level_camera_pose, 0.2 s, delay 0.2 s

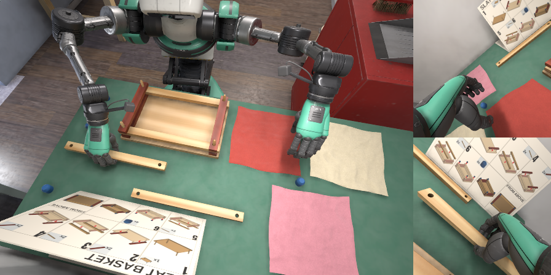R -307 673 296, 1 100 1, -7 1 -100, 22, tips 16 26 124, 21 65 125, 5 63 125, -13 61 122, -27 60 110. L 255 549 291, 0 100 0, 24 0 97, 59, tips 15 -10 124, 21 -84 126, 4 -84 125, -13 -85 122, -28 -87 109. Base. Camera 1511, 1 88 48, 100 -1 0
R423668324501600501493501400022t500500500i500500500m500500500r500500500l500500500 L564637323500600500524500597059t500500500i500500500m500500500r500500500l500500500 B500500500

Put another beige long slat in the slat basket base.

R425655325501600501493501400007t502527490i499484495m500492496r501496498 L564637323500600500524500597060
